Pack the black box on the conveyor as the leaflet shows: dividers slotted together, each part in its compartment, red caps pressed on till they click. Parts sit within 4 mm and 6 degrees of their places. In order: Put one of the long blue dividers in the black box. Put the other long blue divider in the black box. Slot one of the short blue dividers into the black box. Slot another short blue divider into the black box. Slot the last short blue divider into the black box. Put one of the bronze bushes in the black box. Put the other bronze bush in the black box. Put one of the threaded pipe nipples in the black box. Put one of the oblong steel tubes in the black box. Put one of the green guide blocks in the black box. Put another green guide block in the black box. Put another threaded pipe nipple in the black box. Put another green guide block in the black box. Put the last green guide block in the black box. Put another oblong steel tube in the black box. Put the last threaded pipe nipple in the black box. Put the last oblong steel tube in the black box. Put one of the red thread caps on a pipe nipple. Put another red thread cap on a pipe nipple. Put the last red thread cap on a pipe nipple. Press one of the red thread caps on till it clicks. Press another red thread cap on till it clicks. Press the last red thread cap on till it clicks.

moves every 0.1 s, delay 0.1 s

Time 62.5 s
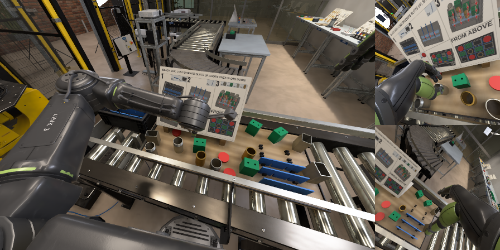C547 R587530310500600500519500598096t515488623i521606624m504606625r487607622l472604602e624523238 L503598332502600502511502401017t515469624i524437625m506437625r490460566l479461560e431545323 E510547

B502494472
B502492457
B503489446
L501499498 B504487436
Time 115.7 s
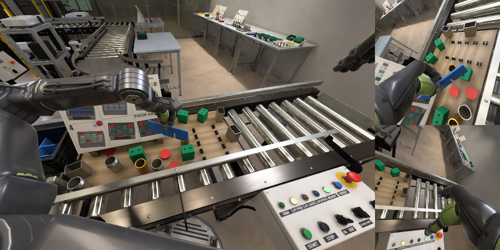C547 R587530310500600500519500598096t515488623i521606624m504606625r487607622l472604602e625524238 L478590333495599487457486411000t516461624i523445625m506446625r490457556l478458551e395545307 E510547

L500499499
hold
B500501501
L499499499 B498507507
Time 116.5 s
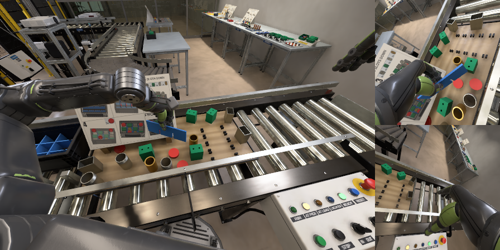C547 R586531310500600500519500598096t515488623i521606624m504606625r487607622l472604602e623523236 L476590332494599487457485411000t516461624i523445625m506446625r490457556l478458551e393545307 E510547

B481555550
B481553549
B483548544
Lt501489496i500505498m499509495 B487540536
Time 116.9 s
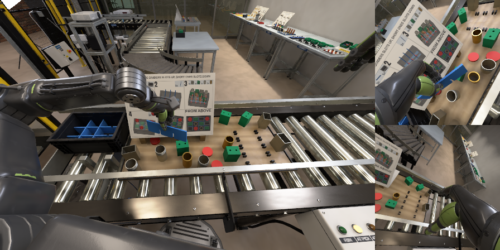C547 R587530309501600500519500598096t515488623i521606624m504606625r487607622l472604602e629524235 L478590332495599487457486411000t516461624i523445625m506446625r490457556l478458551e399545308 E510547

B491527525
B496513512
hold
hold
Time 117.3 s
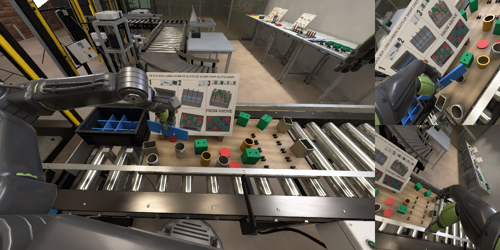C547 R589530310501600500519500598096t515488623i521606624m504606625r487607622l472604602e627524238 L479590333495599487457486411000t516461624i524445625m506446625r490457556l478458551e397545307 E510547

hold
hold
hold
hold
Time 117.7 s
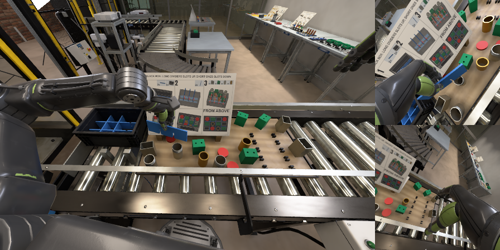C547 R587531310500600500519500598096t515488623i521606624m504606625r487607622l472604602e623524238 L477590332495599487457486411000t516461624i524445625m506446625r490457556l478458551e393545306 E510547

hold
hold
hold
L494500503500502500500
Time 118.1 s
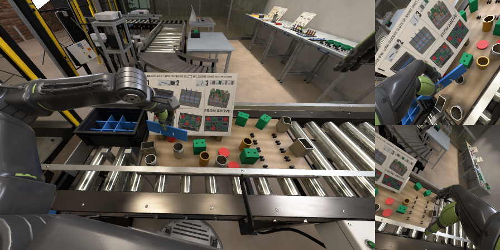C547 R587530310501600500519500598096t515488623i521606624m504606625r487607622l472604602e624524238 L478590333495599487457486411000t516461624i524445625m506446625r490457556l478458551e393545306 E510547

L485501507501506500500
L473502514501510499500
L464504520501514499500
L459505524501516499500t500489496m500508496
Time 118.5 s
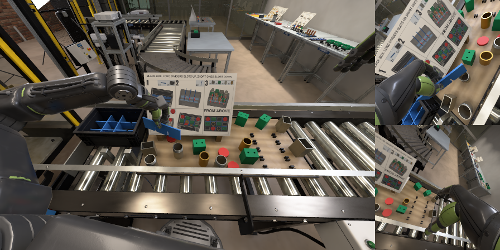C547 R587531310500600500519500598096t515488623i521606624m504606625r487607622l472604602e624524238 L470591337494599488448487416000t516461624i524445625m506447625r490457556l478458551e388547302 E510547

L457506525501517499500
L456506526501517499500
L456506526502518499500
L457505525502518499500
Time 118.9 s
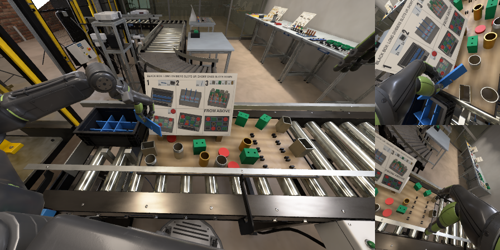C547 R587530310500600500519500598096t515488623i521606624m504606625r487607622l472604602e624524238 L452594349493599491428489431000t516461624i524445625m507447625r490457556l478458551e379551292 E510547

L457505525502517499500
L456506525501518499500e501502502
L457505525501518499500e504501508
L459505525501517499500e508501513
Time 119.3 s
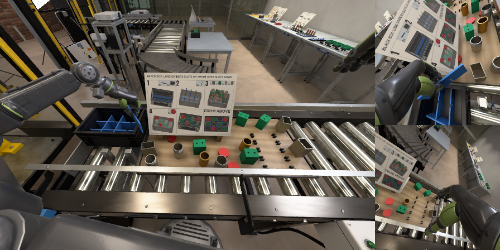C547 R587531310500600500519500598096t515488623i521606624m504606625r487607622l472604602e625524238 L434597360494600494413492452000t516461624i524445625m507447625r490457556l478458551e378554289 E510547

L462505522501516500500
L471502516501512500500
L482501510501508500500
L492500504
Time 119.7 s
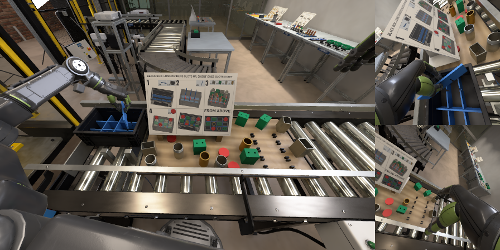C547 R587530310501600500519500598096t515488623i521606624m504606625r487607622l472604602e625524238 L420598369495600496405494470000t516461624i524445625m507447625r490457556l478458551e382554294 E510547

L498499500
hold
hold
L500500498501503500500
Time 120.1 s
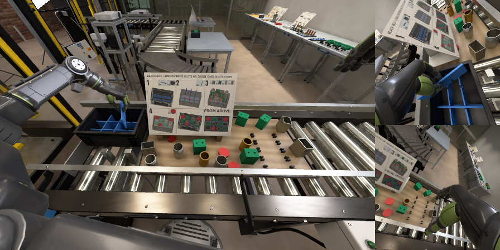C547 R587530310501600500519500598096t515488623i521606624m504606625r487607622l472604602e624524238 L419599370495600497404494472000t516461624i524445625m507447625r490457556l478458551e383554296 E510547

L499502497502505499500
L499507496502507499500
L499513496502509499500
L500517496501511499500
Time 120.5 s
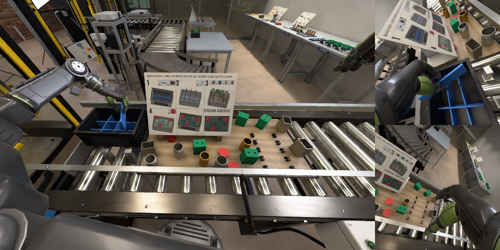C547 R587530310500600500519500598096t515488623i521606624m504606625r487607622l472604602e624524238 L418601369496600500402496480000t516461624i524445625m507447625r490457556l478458551e382555295 E510547

L500518497500512499500
L500516499500515500500
L500514499500516500500
L501513498500514500500
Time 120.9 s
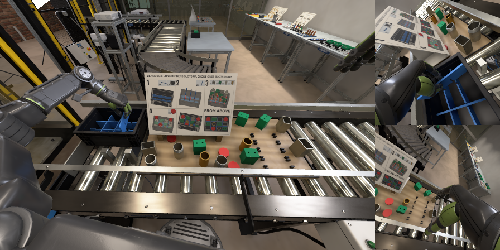C547 R587530310501600500519500598096t515488623i521606624m504606625r487607622l472604602e625524238 L418609369497600501400497500000t516461624i524445625m507447625r490457556l478458551e385558298 E510547

L500512498500511501500
L499509498
L500505499500502500500
L500502499
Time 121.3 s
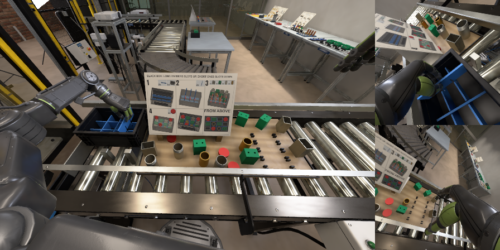C547 R587530310500600500519500598096t515488623i521606624m504606625r487607622l472604602e624524237 L418614369497600502401496513000t516461624i524445625m507447625r490457556l478458551e389560302 E510547

hold
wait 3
L501500499
L501504499500501500500
L501507499
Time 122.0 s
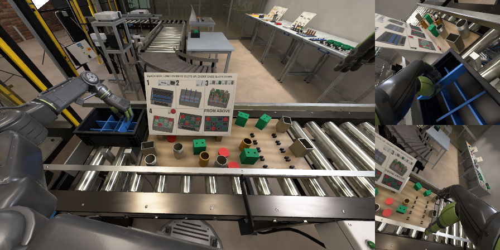C547 R587530310500600500519500598096t515488623i521606624m504606625r487607622l472604602e624524238 L418615369497600502401497513000t516461624i524445625m507447625r490457556l478458551e389561302 E510547

L500511499
L500516499
L500520498e503505502
L500520498
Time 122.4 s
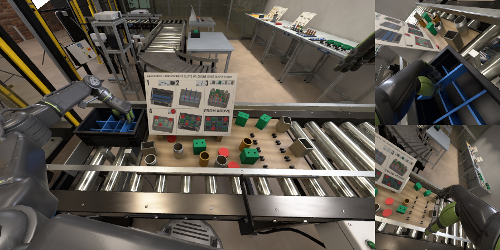C547 R587530310500600500519500598096t515488623i521606624m504606625r487607622l472604602e624524238 L418620369497600501401497514000t516461624i524445625m507447625r490457556l478458551e390563303 E510547

L499518499
L500515499
L501509499
L501504499
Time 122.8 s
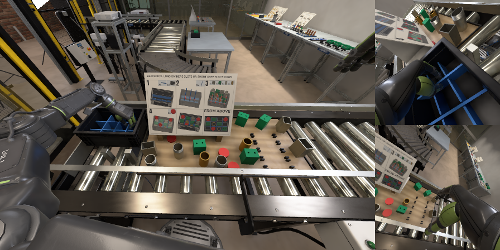C547 R587531310501600500519500598096t515488623i521606624m504606625r487607622l472604602e624524237 L418628369497600501401497514000t516461624i524445625m507447625r490457556l478458551e391566303 E510547

L500500499
hold
hold
Lt500494499i499503499m499504498
Lt500499500i500501500m500501500
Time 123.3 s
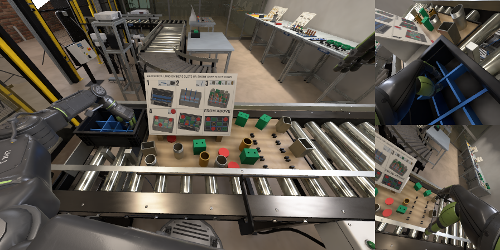C547 R587531310500600500519500598096t515488623i521606624m504606625r487607622l472604602e624524238 L418630369497600501401497514000t516461624i524445625m507447625r490457556l478458551e392567303 E510547

Lt500502500i500498500m500498500
Lt500504500i500496500m500496500
Lt500507500i500492500m500491500r500501502l500501501
Lt499507499m500492500r500503503l501503503
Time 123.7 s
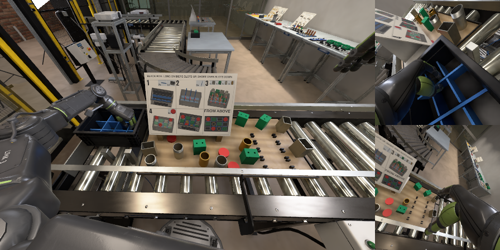C547 R587531310500600500519500598096t515488623i521606624m504606625r487607622l472604602e624524238 L418630369497600501401497514005t516464625i524443625m506445625r490457556l478458551e391567303 E510547

Lt499504499i500497500m500495500r500502506l501502505
Lr500501504
Lr500500503l500500503
Lr500500502
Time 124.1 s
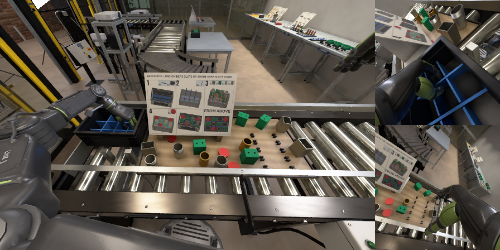C547 R587531310500600500519500598096t515488623i521606624m504606625r487607622l472604602e624524238 L418630369497600501401497514017t515469624i524437625m506437625r490460561l479461555e392567303 E510547

Lr500500502l500500502
Lr500500502
Lr500500502l501500502
L500494499r500500502
L500487499r500500502l500500502
L501474499l500500501
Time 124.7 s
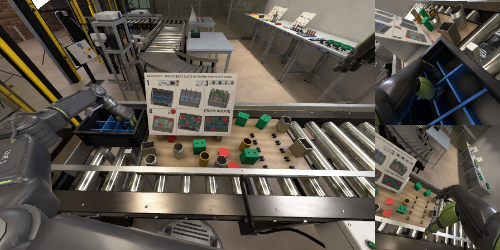C547 R587531310500600500519500598096t515488623i521606624m504606625r487607622l472604602e624524238 L418630369497600501401497514017t515469624i524438625m506437625r490460564l479461558e391566303 E510547

L501459498
L505453494500498500500t500513500i500487500m500487500
L511456488500496499500t500520500i500480500m500480500e486483487
L521463480500493499500e482485482
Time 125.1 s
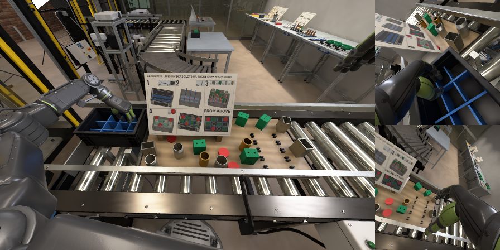C547 R587531310500600500519500598096t515488623i521606624m504606625r487607622l472604602e624524237 L419614368497600502401497513021t515471624i524436625m506435625r490460566l478461560e388561301 E510547

L530473470500489499500t500510500e478489475
L537481465499487499500
L541485464499486499500
L545490468500486498500
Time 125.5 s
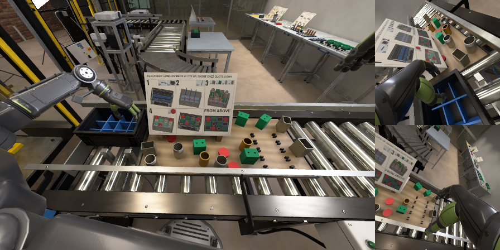C547 R587530310500600500519500598096t515488623i521606624m504606625r487607622l472604602e624524238 L430602357497600501400497499056t515489624i524418625m506417625r490460566l479461560e379556291 E510547

L548498472500486498500
L551505476500486498500
L553508479500486499500
L554508480500486499500e509499515
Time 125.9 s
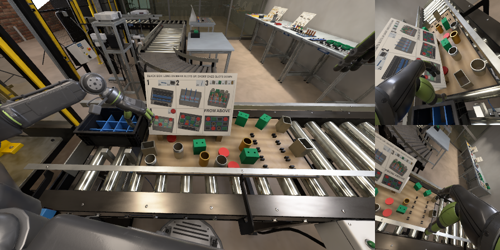C547 R587530310500600500519500598096t515488623i521606624m504606625r487607622l472604602e624524238 L450601345498600500402498478057t515489624i524418625m506417625r490460566l479461560e377555288 E510547

L553508479500486498500
L552508479500486498500
L553510479500486499500
L553509480500486499500
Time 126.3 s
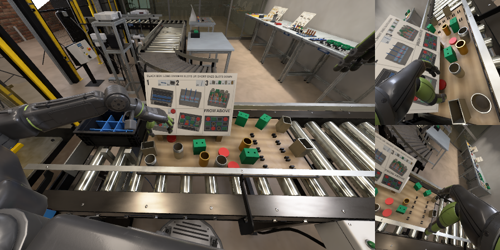C547 R587530310500600500519500598096t515488623i521606624m504606625r487607622l472604602e624524238 L473605336499600500409499459057t515489624i524418625m506417625r490460566l479461560e382556296 E510547

L553509480500486499500
L552509480500486499500e546510536
L553510479501485499500e554511536
L550510480501486499500
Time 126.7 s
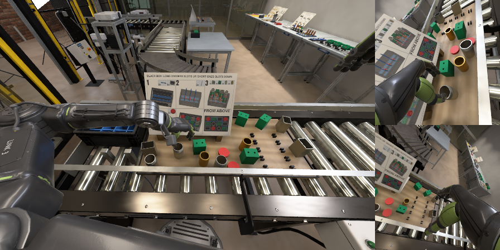C547 R587530310501600500519500598096t515488623i521606624m504606625r487607622l472604602e624524238 L495610328499600499419499441057t515489624i524418625m506417625r490460566l479461560e399560311 E510547

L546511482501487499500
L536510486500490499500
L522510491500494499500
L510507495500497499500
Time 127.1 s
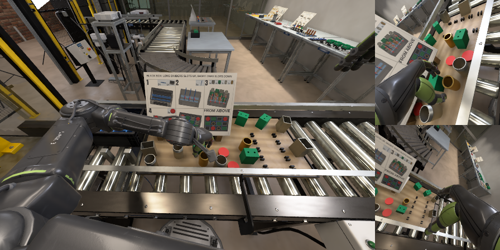C547 R587530310500600500519500598096t515488623i521606624m504606625r487607622l472604602e624524238 L514614321501600500431500427057t515489624i524418625m506417625r490460566l479461560e422566321 E510547

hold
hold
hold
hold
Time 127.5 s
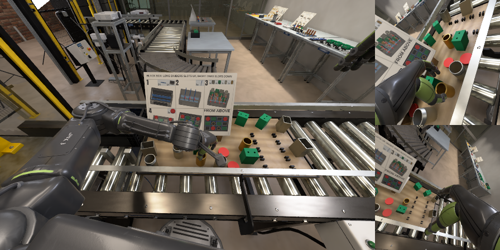C547 R587530310500600500519500598096t515488623i521606624m504606625r487607622l472604602e624524238 L517616319501600500434501425057t515489624i524418625m506417625r490460566l479461560e426568321 E510547

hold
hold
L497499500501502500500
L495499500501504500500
